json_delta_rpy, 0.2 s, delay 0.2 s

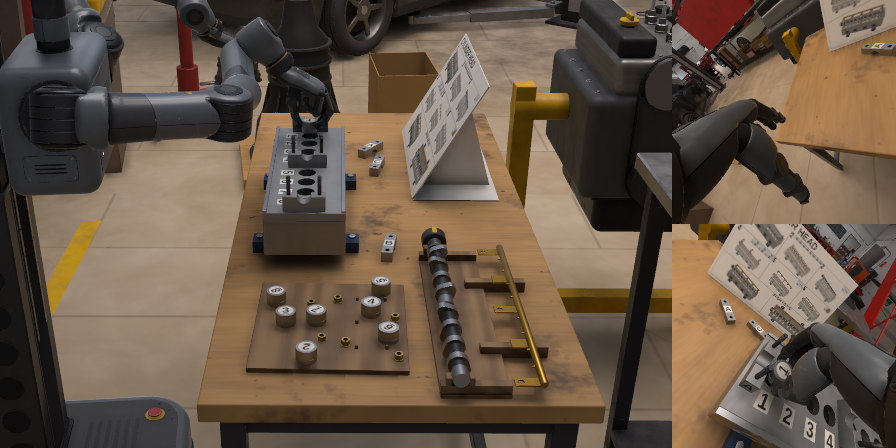R 540 210 149, 0 0 -100, 100 -9 0, 27, tips 17 25 123, 26 70 125, 6 68 124, -14 42 57. L 379 539 144, -1 0 -100, -83 -56 0, 96, tips 17 13 122, 29 -106 123, 6 -107 125, -18 -107 121. Base. Camera 416 -1727 865, 9 89 -45, 100 -9 0

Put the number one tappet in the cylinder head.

{"right": {"position": {"x": 0.3, "y": -1.7, "z": -3.4}, "grip": 0.12, "thumb": {"thumb_x": -0.1, "thumb_y": 0.9, "thumb_z": -0.1}}}
